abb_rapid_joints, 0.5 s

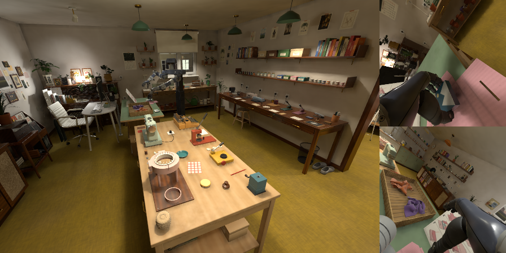R joints 78 101 -98 119 49 -24 54, 509 -224 307, 40 15 -91, 85 31 42, 96, tips 15 -12 123, 21 106 124, 4 106 125, -13 107 122, -28 104 102. L joints -18 67 -95 53 81 -32 -42, 429 -266 49, 33 -8 -94, 27 96 1, 65, tips 16 -8 124, 21 -88 125, 4 -88 126, -12 -82 122, -28 -84 109. Torso joints 694. Base. Camera 1868 2576 787, -60 -69 -40, -75 66 -2
T_ROB_R: MoveAbsJ [78.2,101.0,-98.1,119.5,48.5,-24.4,54.2], vmax, fine, tool0;
T_ROB_R: g_MoveTo 96.0;
T_ROB_R: Set_thumb [15.0,-12.0,123.1];
T_ROB_R: Set_index [21.1,105.7,124.2];
T_ROB_R: Set_middle [4.0,106.3,125.3];
T_ROB_R: Set_ring [-12.5,106.7,121.6];
T_ROB_R: Set_little [-28.1,104.4,102.2];
T_ROB_L: MoveAbsJ [-18.2,66.7,-95.3,53.4,81.1,-31.8,-42.2], vmax, fine, tool0;
T_ROB_L: g_MoveTo 64.8;
T_ROB_L: Set_thumb [15.6,-7.8,124.3];
T_ROB_L: Set_index [21.0,-87.6,125.4];
T_ROB_L: Set_middle [4.5,-87.7,125.7];
T_ROB_L: Set_ring [-12.3,-82.1,121.6];
T_ROB_L: Set_little [-27.7,-83.5,109.3];
Set_torso [694.2];
Set_base [0.0,0.0,0.0];

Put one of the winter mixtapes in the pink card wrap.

T_ROB_R: MoveAbsJ [78.2,100.6,-98.3,119.5,48.1,-24.4,54.2], vmax, fine, tool0;
T_ROB_R: Set_thumb [14.9,-12.0,123.1];
T_ROB_L: MoveAbsJ [-18.3,66.0,-95.1,52.8,81.0,-30.9,-42.8], vmax, fine, tool0;
T_ROB_L: g_MoveTo 50.1;
T_ROB_L: Set_thumb [16.0,-26.7,122.4];
T_ROB_L: Set_index [20.6,-77.7,125.2];
T_ROB_L: Set_middle [4.6,-79.7,124.7];
T_ROB_L: Set_ring [-12.3,-81.1,121.6];
Set_torso [695.9];
Set_base [0.0,0.1,0.0];
